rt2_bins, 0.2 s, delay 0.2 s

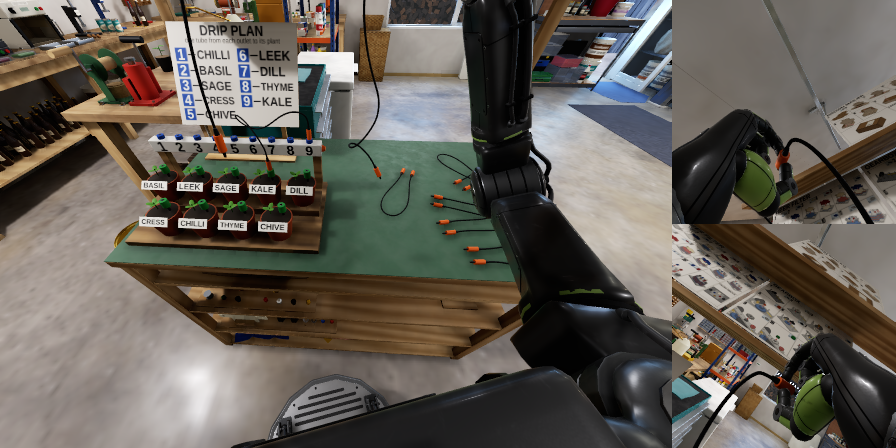R 623 -225 514, 88 -5 -47, 47 2 88, 2, tips 15 34 107, 19 55 108, 7 45 63, -10 43 56, -22 42 51. L 535 134 775, 92 -38 0, 0 0 -100, 2, tips 18 -34 106, 19 -56 108, 6 -45 63, -11 -43 56, -22 -42 50. Base. Camera 100 -16 493, 65 -14 -74, -21 -98 0

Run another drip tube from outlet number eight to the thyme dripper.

0 128 133 115 128 129 128 255 128 128 128 128 128 128 128 128 128 128 128 128 128 128 128 128 128 128 128 128 128 255 128 128 128 128 128 128 128 128 128 128 128 128 128 128 128 128 128 128
